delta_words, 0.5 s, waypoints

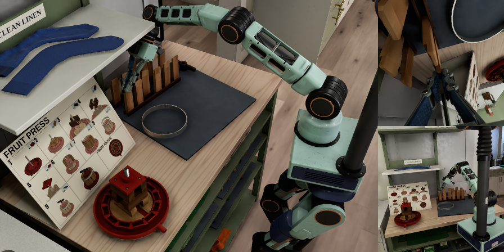R -235 965 1254, -39 80 -46, 76 0 -65, 7. Base. Camera 1108, 0 68 73, 100 0 0

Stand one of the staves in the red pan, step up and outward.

R right 8 up 28 near 11 cw 1 close 6 B500500500
